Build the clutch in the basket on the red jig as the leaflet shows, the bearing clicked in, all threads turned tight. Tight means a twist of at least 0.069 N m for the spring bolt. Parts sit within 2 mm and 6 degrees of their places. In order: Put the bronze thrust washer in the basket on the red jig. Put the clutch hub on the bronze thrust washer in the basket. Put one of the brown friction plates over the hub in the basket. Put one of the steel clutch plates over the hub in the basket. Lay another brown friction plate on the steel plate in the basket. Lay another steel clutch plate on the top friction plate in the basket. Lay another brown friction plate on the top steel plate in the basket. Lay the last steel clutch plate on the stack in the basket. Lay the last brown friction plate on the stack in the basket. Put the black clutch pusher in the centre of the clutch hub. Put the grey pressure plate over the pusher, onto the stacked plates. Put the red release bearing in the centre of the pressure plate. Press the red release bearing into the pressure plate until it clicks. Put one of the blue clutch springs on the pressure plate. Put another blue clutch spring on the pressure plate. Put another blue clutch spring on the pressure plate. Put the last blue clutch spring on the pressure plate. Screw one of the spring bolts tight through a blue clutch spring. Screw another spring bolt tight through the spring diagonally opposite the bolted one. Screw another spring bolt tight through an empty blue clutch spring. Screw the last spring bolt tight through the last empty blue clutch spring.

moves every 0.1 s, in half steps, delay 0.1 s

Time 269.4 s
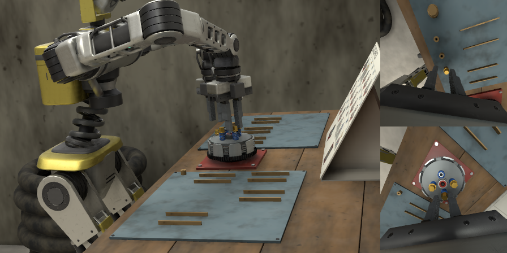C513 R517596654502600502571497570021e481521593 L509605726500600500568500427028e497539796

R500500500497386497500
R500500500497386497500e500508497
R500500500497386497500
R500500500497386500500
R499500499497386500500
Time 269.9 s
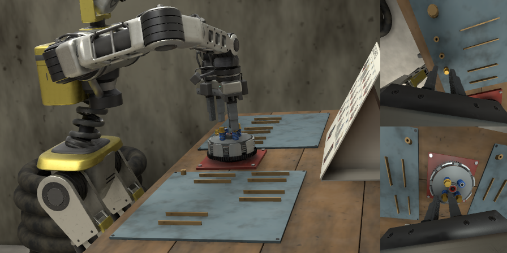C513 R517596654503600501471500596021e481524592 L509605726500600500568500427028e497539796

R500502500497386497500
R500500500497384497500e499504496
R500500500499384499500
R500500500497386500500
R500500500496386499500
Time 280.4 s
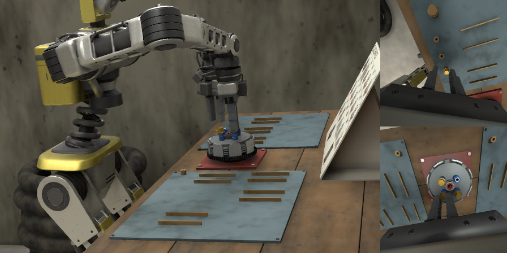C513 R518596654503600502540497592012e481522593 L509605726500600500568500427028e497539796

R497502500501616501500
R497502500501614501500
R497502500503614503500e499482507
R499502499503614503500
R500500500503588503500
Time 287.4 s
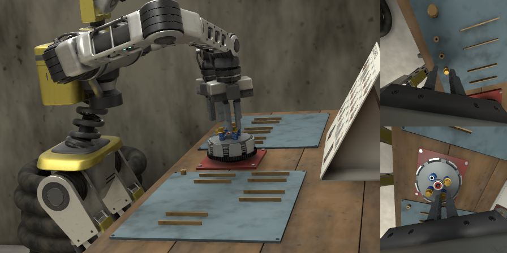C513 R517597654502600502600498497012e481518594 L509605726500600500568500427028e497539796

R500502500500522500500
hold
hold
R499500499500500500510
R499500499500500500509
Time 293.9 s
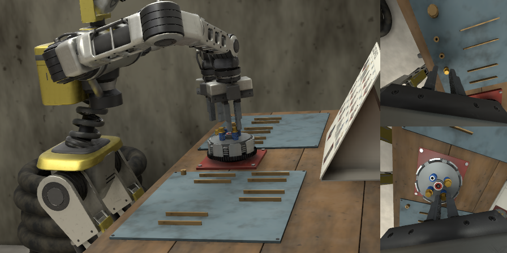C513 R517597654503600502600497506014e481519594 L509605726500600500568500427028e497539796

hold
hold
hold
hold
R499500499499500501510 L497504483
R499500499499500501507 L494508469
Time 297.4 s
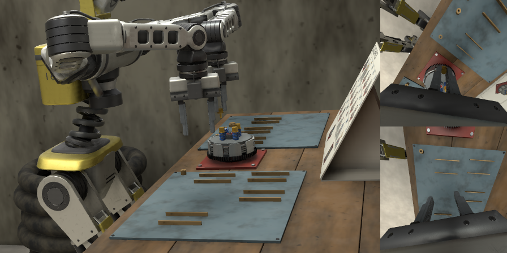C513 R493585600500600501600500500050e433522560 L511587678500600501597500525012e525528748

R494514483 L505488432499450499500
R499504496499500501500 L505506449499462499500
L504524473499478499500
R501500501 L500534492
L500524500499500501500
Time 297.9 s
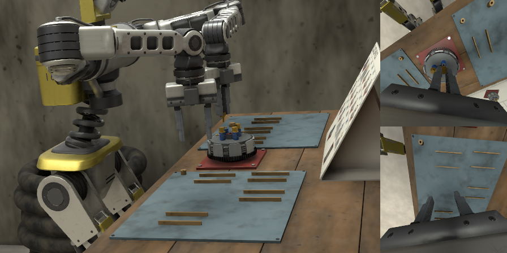C513 R492587597500600500600500500050e432523559 L511590666500600500585500552012e526529736

hold
hold
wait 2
L503500497
L504502496
L503506497
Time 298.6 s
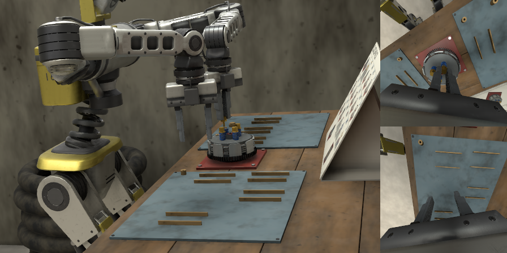C513 R492587597500600500600500500050e432523559 L512591666500600500586500551012e526530736

L500508500
L500510500
L500510500
L500508500
L500508500
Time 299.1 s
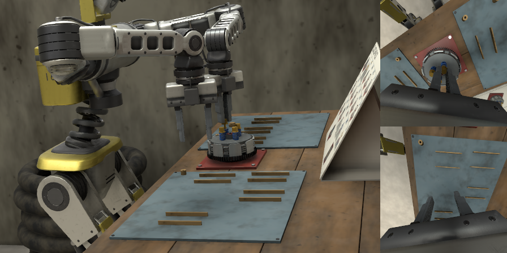C513 R492587597500600500600500500050e432523559 L512594666500600500586500552012e526531736

L500510500
L500508500
hold
hold
L500500500500544500500
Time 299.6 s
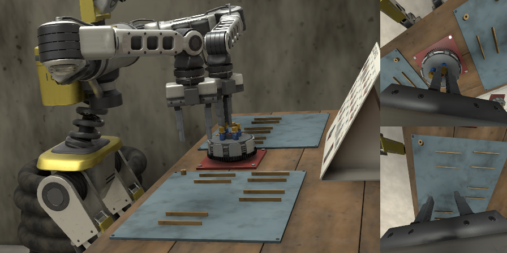C513 R492587597500600500600500500050e432523559 L512595666500600500586500551012e526532736

L500500500500590500500
L500500500500604500500
L501500501500604500500
L501500501500606500500e500500500
L501500501500606500500
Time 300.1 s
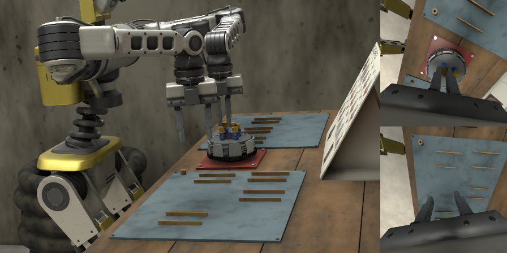C513 R492587597500600500600500500050e432523559 L512595666500600500596500471012e526533736

L503500500500606500500
L503500500500606500500
L503500500499606499500
L503500500499606499500
L503500500500604497500e500498500
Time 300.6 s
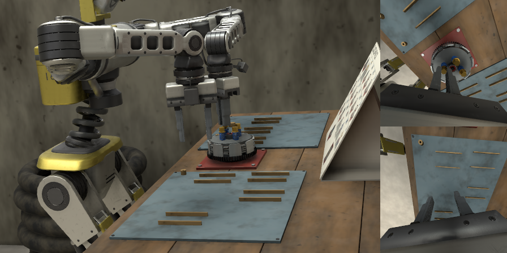C513 R492587598500600500600500500050e432523559 L512595666499600500526500403012e526534736

L504500499500604497500
L504500499500606500500
L504500499500606500500
L503500497499606499500
L503500497499606499500
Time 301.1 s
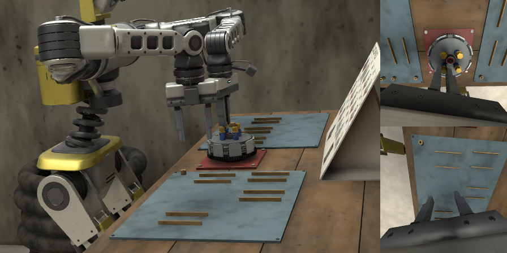C513 R492587598500600500600500500050e432523559 L512595666499600500432500427012e526535736

L503500497499606499500e500496503
L503500497499598499500
L503500497499560499500
L501500496500520500500
hold
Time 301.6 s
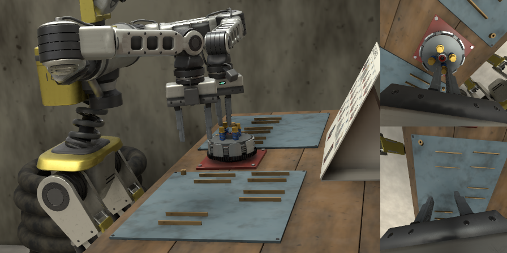C513 R492587598500600500600500500050e432523559 L512595666500600500400500495012e526535736

L501500496499500499500
hold
hold
L500500500500500500500
hold
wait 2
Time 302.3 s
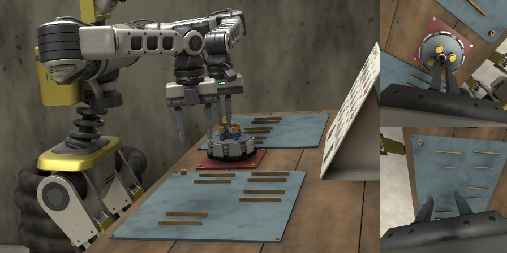C513 R492587597500600500600500500050e432523559 L512595666500600501400500496012e526535736

L501500499500500500510
L501500499500500500509
L500500500500496500500
L499500499500458500500
L501500499499414499500
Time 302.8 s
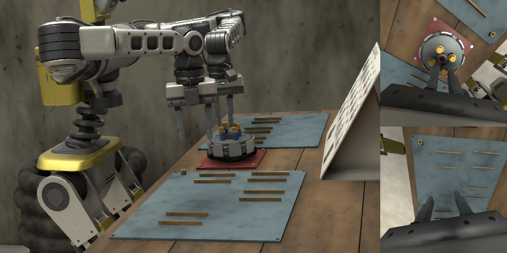C513 R492587597500600500600500500050e432523559 L512595666500600500402500483021e526535736

L501500499499392499500
L500500500500386500500
L500500500500386500500
L500502500499386501500e499492499
L499502501499386501500
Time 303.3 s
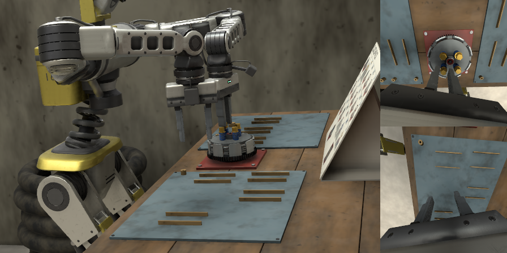C513 R492587597500600500600500500050e432523559 L512596665500600500467500406021e526534736

L499500501500386500500
L500498500500386500500
L501500499500386500500
L501500499500384500500
L500500500500386500500
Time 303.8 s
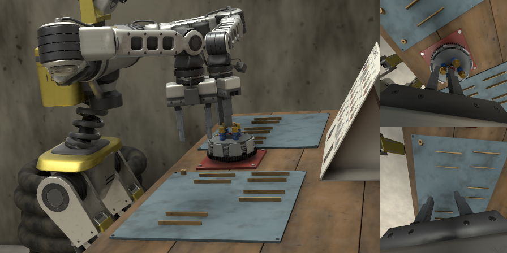C513 R492587597500600500600500500050e432523559 L512596666500600500569500428021e526533736

L500500500500386500500
L500500500500386500500
L500500500500386500500e500492500
L500500500500386500500
L500500500500386500500
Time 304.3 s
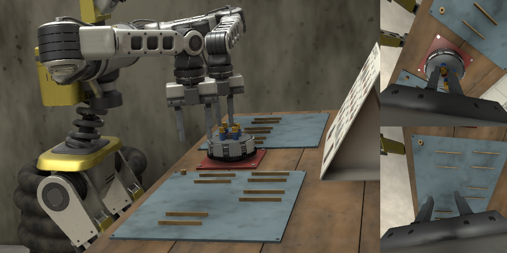C513 R492587597500600500600500500050e432523559 L512595666500600500596500527021e526532736

L499502501500386500500
L500500500500386500500e499488499
L500500500500386500500
L500498500500386500500
L500500500500386500500
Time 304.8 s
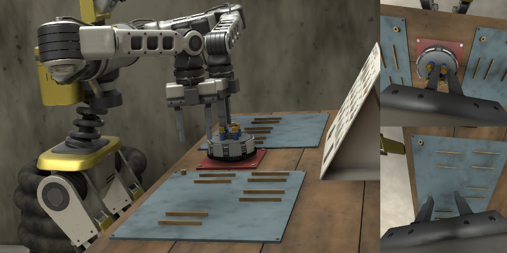C513 R492587597500600500600500500050e432523559 L512595666500600500520500598021e526530736

L500500500500384500500
L500500500500388500500
L500500500500426500500
L500500500500472500494
L500500500500494500500
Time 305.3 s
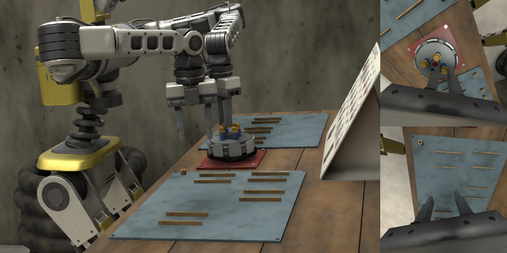C513 R492587597500600500600500500050e432523559 L512595666500600500446500584021e526530736

hold
hold
hold
L500500500500500500495
hold
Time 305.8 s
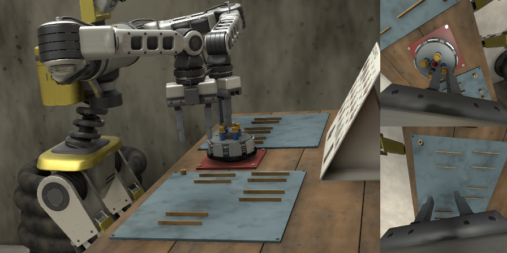C513 R492587598500600500600500500050e432523559 L512595666500600500446500584012e526530736

R500500500 L501500499500500500496
hold
L501500499500500500496
L501500499500504500500
L501500499500540500500
L501500499500584500500
L500500500500608500500
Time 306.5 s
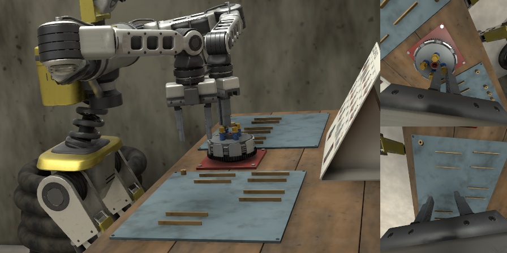C513 R492587598500600500600500500050e432523559 L512595666500600500475500597012e526530736

L500500500500614500500e500500500
L500500500500614500500
L500500500500614500500
L500500500500614500500
L500500500500614500500
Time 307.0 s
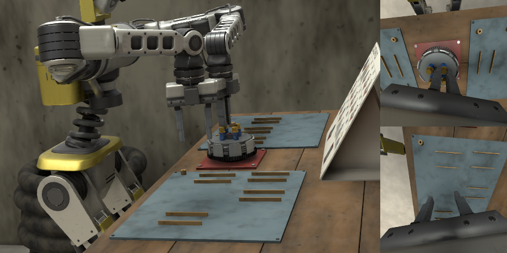C513 R492587598500600500600500500050e432523559 L512596666500600500574500567012e526532736

L500500500500616500500
L501500501500616500500
L501500501500614500500
L501500501500614500500e500498503
L503500500500614500500
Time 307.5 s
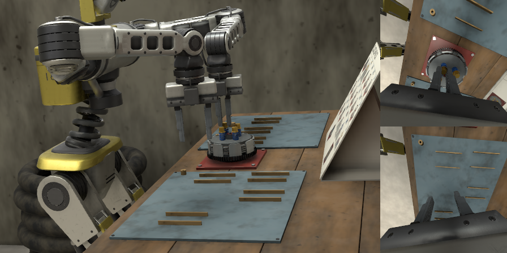C513 R492587598500600500600500500050e432523559 L512596666500600500594500465012e526533736

L503500500500614500500
L503500500500614500500
L503500500500614500500
L503500500499614499500
L503500500499614499500
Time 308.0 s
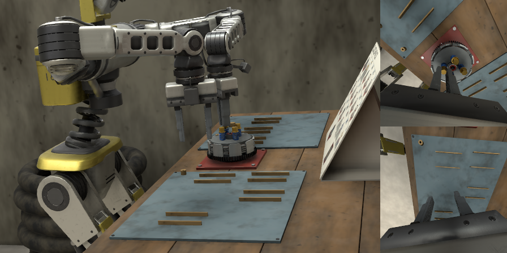C513 R492587598500600500600500500050e432523559 L512596666500600500512500401012e526535736

L503500500500614500500e500498500
L501500499500614500500
L501500499499614499500
L501500499499614499500
L501500499500614500500
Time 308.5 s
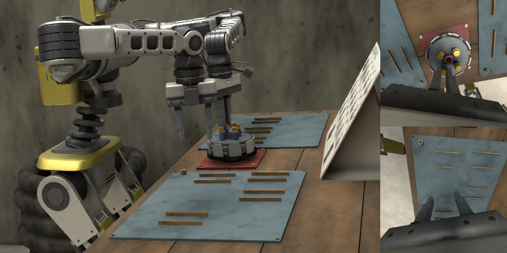C513 R492587598500600500600500500050e432523559 L512596666500600500418500443012e526535736

L503500497500612500500
L501500499500576500500
L501500499499530499500
hold
hold
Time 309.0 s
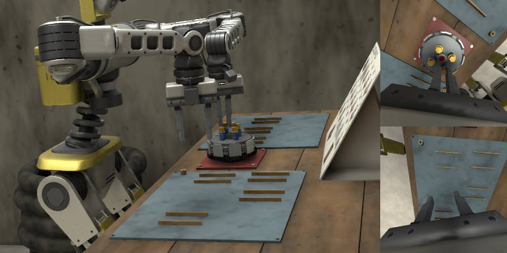C513 R492587598500600500600500500050e432523559 L512596666500600500400500496012e527536736

L501500499500498500510
L501500499500498500509
hold
hold
L500500500500482500500
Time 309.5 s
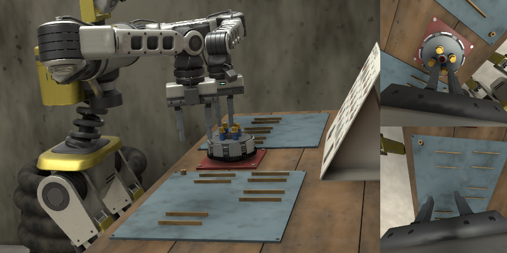C513 R492587598500600500600500500050e432523559 L512596666500600500400500495021e527536736

L500500500500438500500e500494500
L500500500500400500500
L499500499500388500500
L500500500500386500500
L500500500500386500500e500492503
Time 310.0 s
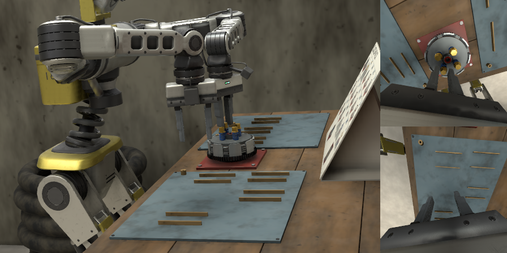C513 R492587598500600500600500500050e432523559 L512596666500600500438500421021e526535736

L500500500500386500500
L500500500500386500500
L500500500500384500500
L500500500500384500500
L500500500500386500500e500492503
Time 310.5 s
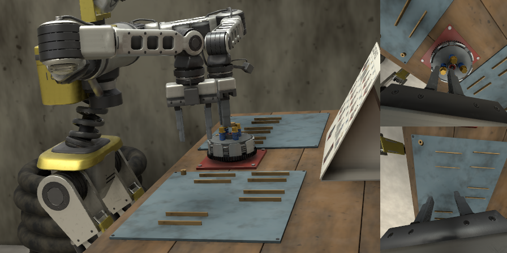C513 R492587598500600500600500500050e432523559 L512596666500600500542500409021e526534736

L500500500500386500500
L500500500500386500500
L500500500500386500500
L500500500500386500500
L500500500500386500500e499490499
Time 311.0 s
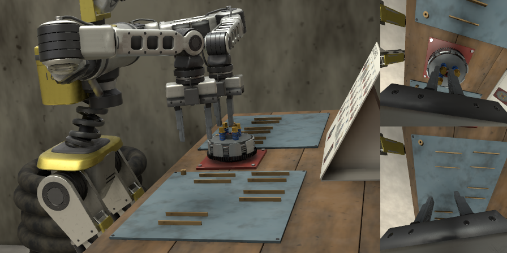C513 R492587598500600500600500500050e432523559 L512596666500600500600500495021e526533736

L500500500500386500500
L500500500500386500500
L500500500500386500500
L500500500500386500500
L500500500500386500500
